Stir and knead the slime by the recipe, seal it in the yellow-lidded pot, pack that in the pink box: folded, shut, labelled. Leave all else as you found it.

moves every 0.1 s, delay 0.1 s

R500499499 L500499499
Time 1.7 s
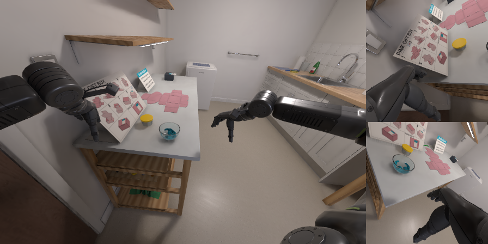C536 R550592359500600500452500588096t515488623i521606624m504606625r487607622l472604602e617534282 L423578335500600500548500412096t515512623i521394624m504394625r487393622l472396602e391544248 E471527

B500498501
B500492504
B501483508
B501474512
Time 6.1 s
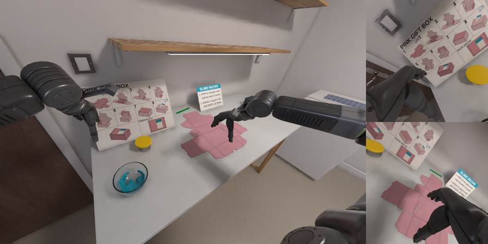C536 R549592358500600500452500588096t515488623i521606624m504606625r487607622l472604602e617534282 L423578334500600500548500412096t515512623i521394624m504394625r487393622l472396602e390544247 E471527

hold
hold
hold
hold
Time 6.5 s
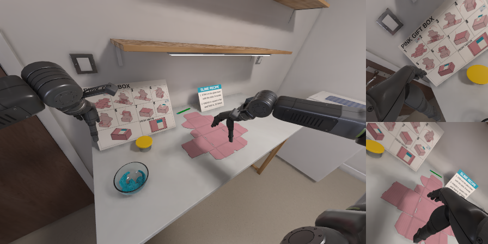C535 R550592359500600500452500588096t515488623i521606624m504606625r487607622l472604602e618535283 L423578335500600500548500412096t515512623i521394624m504394625r487393622l472396602e391544248 E471527

hold
hold
hold
hold
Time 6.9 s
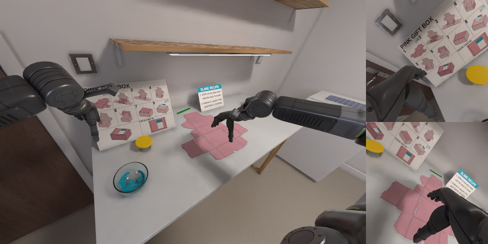C536 R550592359500600500452500588096t515488623i521606624m504606625r487607622l472604602e617535282 L423578335500600500548500412096t515512623i521394624m504394625r487393622l472396602e391544248 E471527

L500499499 E497507
R500499499 E494515
E493517
hold
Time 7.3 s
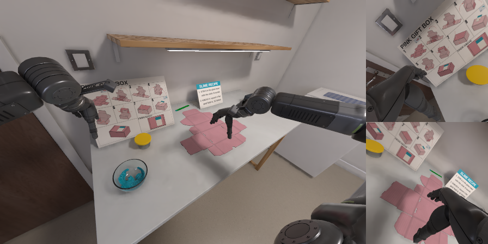C538 R547591360500600500450500587096t515488623i521606624m504606625r487607622l472604602e616534285 L421577334500600500550500413096t515512623i521394624m504394625r487393622l472396602e391543246 E470530

hold
hold
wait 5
Ri501500500r500492501l500499501
Ri502500500m501500500r500462496l502480507
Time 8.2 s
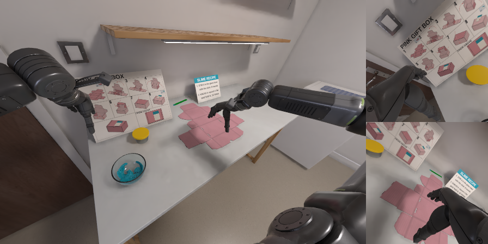C539 R546591360500600500449500586096t515488623i521606624m504606625r487607622l472604602e616533286 L420576334500600500550500414096t515512623i521394624m504394625r487393622l472396602e391543246 E469531

Rm502500500r502437471l505448498
Ri502500500m502500500r502445450l507437472
Rr502472451l505457452
Rr501495472l503484462
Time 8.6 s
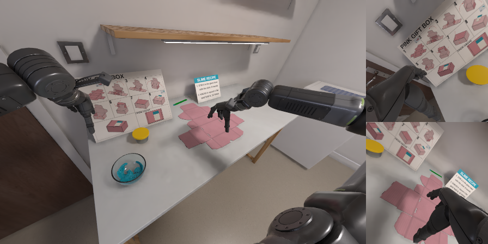C539 R546591360500600500450500586096t515488623i523605624m506606625r489541585l478544591e616533286 L420576334500600500550500414096t515512623i521394624m504394625r487393622l472396602e391543246 E469531

Rl500501482
Rr500501497l500501495
Rr500500498l500501497
R500500500500501501500
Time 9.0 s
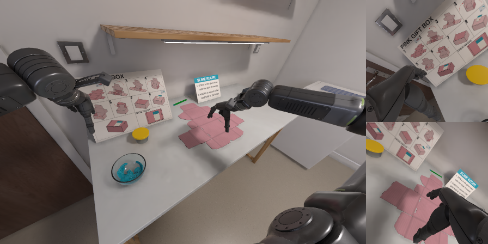C539 R546591360500600500450500586096t515488623i524605624m506606625r490541567l478539561e616533286 L420576334500600500550500414096t515512623i521394624m504394625r487393622l472396602e391543246 E469531

R500502501499501502500e502511503
R500504503499502504500e504519504
R498506505498503506500e504526506
R495508506497503507500e503530508
